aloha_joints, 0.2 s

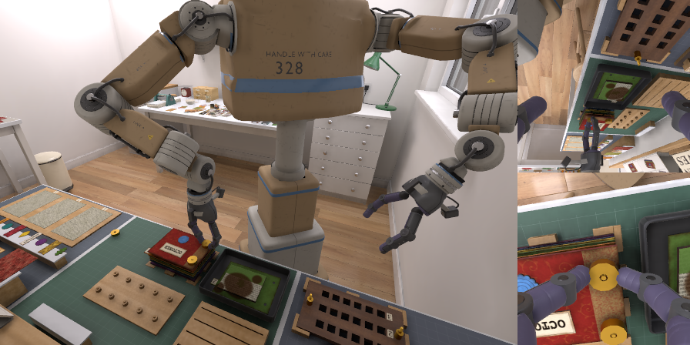R joints 25 55 -64 113 -70 -41 91, 207 -329 61, 0 1 -100, 78 63 0, 19, tips 0 -18 145, 0 17 146. L joints 88 9 -127 67 -27 37 -38, 413 35 196, -21 -53 -82, 93 -37 0, 95, tips 0 56 146, 0 -55 147. Torso joints 670. Base. Camera 735 -343 560, -84 26 -48, 29 96 1
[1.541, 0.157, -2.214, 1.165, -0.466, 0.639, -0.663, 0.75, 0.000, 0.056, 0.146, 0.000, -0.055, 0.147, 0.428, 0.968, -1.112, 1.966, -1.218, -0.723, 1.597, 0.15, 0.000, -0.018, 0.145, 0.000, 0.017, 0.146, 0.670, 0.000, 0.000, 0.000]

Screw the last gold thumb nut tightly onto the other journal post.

[1.541, 0.158, -2.214, 1.165, -0.466, 0.639, -0.663, 0.75, 0.000, 0.056, 0.146, 0.000, -0.056, 0.147, 0.427, 0.968, -1.111, 1.965, -1.217, -0.724, 1.603, 0.04, 0.000, -0.014, 0.144, 0.000, 0.011, 0.144, 0.670, 0.000, 0.000, 0.000]
